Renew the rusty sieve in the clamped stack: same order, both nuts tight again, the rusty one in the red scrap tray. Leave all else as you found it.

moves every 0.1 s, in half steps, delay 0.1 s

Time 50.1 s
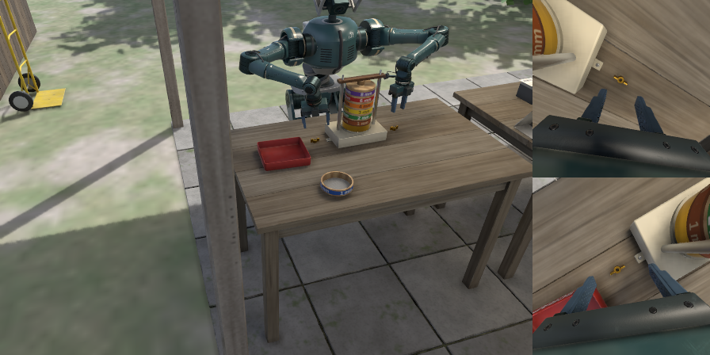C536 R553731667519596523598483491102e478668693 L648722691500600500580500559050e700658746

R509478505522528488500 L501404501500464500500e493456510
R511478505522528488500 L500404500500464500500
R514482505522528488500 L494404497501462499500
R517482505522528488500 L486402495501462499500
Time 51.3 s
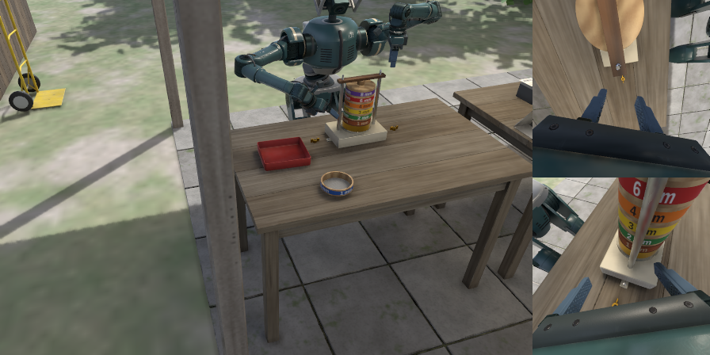C536 R565721670565566538563481425110e472674698 L627670685500600500506500600050e677630736

R531502505522528488500 L397508472500464500500e418478462
R533502506522530488500 L403514475499464501500
R533502506522528488500 L426528480499472501500
R531502505521528487500 L450544486500482500500
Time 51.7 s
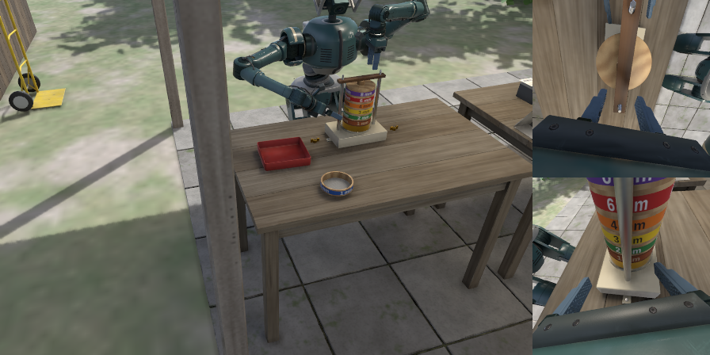C536 R572721671578553532544490411110e471677699 L605672680500600500480500598050e660627728

R528502505519526488500e495506506 L470552491500492500500
R523502502517520491500e497504503 L484550496
R513500501508512494500 L496532499499500501500
R504500501
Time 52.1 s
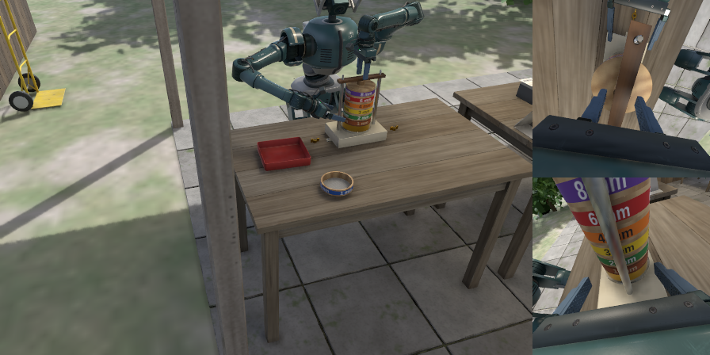C536 R578722672587543525527500404110e470679700 L599683678501600500474500597050e658630725

R500500500500500500500
R500500500
hold
hold
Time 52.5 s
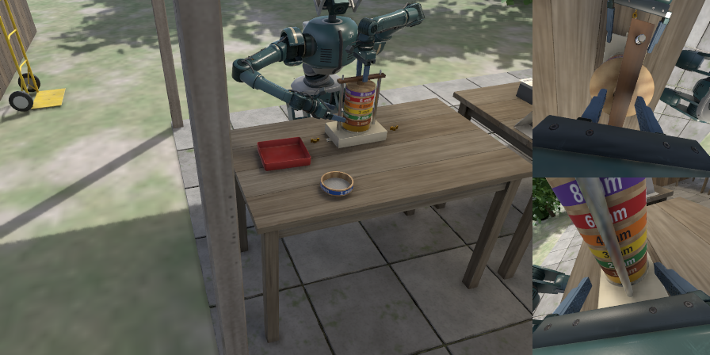C536 R578722672587542524527500404110e470679700 L599683678500600500474500597050e658631725

hold
L500500503
L500500503500500500460
L499500501500500500460
L500500500500500500460
L500500500500500500462
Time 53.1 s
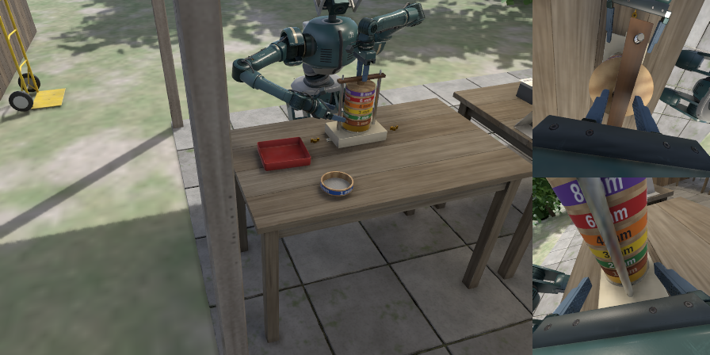C536 R578722672587542524527500404110e470679700 L599683679500600500474500597034e658630725

hold
hold
L500498500
L500484500
